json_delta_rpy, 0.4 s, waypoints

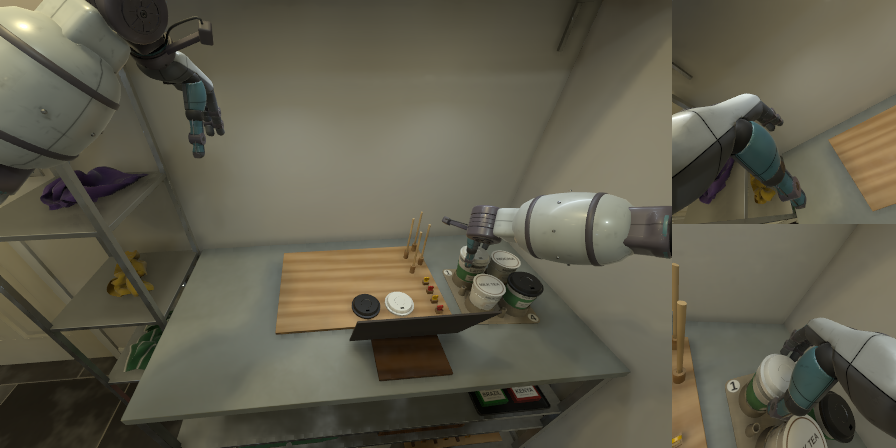R 746 -554 147, 8 -12 -99, 64 -76 14, 84, tips 21 5 153, 34 109 155, 9 109 155. L 742 196 562, 0 0 -100, -100 0 0, 119, tips 22 14 152, 30 -130 154, 6 -130 154. Base. Camera 139 -10 746, 81 -10 -58, -12 -99 0

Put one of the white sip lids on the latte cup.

{"right": {"position": {"x": 0.4, "y": 0.0, "z": -3.1}, "rotation": {"roll": -0.1, "pitch": 0.0, "yaw": 0.2}, "grip": 0.57, "thumb": {"thumb_x": -0.2, "thumb_y": 8.0, "thumb_z": 0.1}, "index": {"index_x": -0.3, "index_y": -3.0, "index_z": 0.1}, "middle": {"middle_x": 0.3, "middle_y": -6.2, "middle_z": -0.3}}, "left": {"position": {"x": 0.3, "y": -0.5, "z": -0.2}, "rotation": {"roll": -0.2, "pitch": 0.0, "yaw": 0.1}}, "base": {"forward": 0.0, "left": 0.1, "turn_left": 0.0}}
